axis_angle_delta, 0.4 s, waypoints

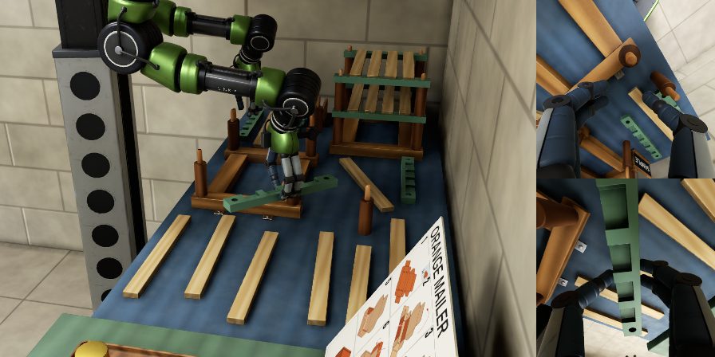R 294 -235 124, 1 -5 -100, 42 -91 5, 28, tips 0 -21 144, 12 24 146, -12 24 146. L 233 249 146, -2 0 -100, -52 85 1, 44, tips 0 31 145, 12 -30 146, -12 -30 146. Base. Camera 196 -1380 688, 5 90 -43, 100 -6 0

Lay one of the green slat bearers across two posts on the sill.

right position: -4.8 10.0 6.5; rotation: 0.05 -0.01 -1.00 30.4; gripper: 1.3; thumb: 0.0 1.8 -0.7; index: 0.0 -1.8 -0.6; middle: 0.0 -1.7 -0.5
left position: 2.9 12.9 -2.3; rotation: 0.02 0.01 1.00 29.3; gripper: 4.4; thumb: 0.0 0.0 0.0; index: 0.0 0.0 0.0; middle: 0.0 0.0 0.0
base: 0.0 0.0 0.0
